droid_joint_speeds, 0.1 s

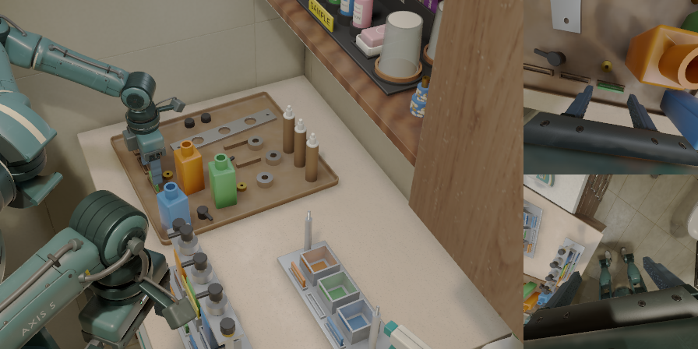R joints 119 15 -92 87 118 -97 74, 416 -9 353, 0 0 -100, 0 -100 0, 110. L joints 82 141 -110 121 82 -65 30, 71 550 58, 0 0 -100, 76 -66 -1, 62. Torso joints 463. Base. Camera 750 -380 1063, -30 67 -67, 92 39 -2

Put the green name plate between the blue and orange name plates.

[0.00, 0.00, 0.00, 0.00, 0.00, 0.00, 0.00, 0.00, -0.01, 0.01, 0.02, -0.01, 0.02, 0.00, -0.02, 0.44, -0.001, 0.000, 0.000, 0.00]
